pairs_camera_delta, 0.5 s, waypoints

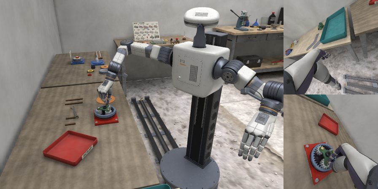R -217 48 1326, 1 90 44, -59 36 -72, 0, tips 15 42 123, 17 53 124, 7 45 64, -10 43 57, -21 42 52. L 396 192 784, 1 90 43, 72 -30 62, 96, tips 15 12 123, 21 -106 124, 4 -106 125, -13 -107 122, -28 -104 102. Base. Camera 705, -1 -90 -44

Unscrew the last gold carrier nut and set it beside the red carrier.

R: position x=+0 y=+4 z=+2 rotation rx=-0.2 ry=-6.0 rz=-2.8 thumb thumb_x=+1 thumb_y=+3 thumb_z=-1 index index_x=+0 index_y=-2 index_z=-1 middle middle_x=+0 middle_y=+0 middle_z=+0 ring ring_x=+0 ring_y=+0 ring_z=+0 little little_x=+0 little_y=+0 little_z=+0 | L: position x=-1 y=+1 z=+0 rotation rx=+0.0 ry=+0.0 rz=-0.1 | base forward=+0 left=+0 turn_left=+0.0
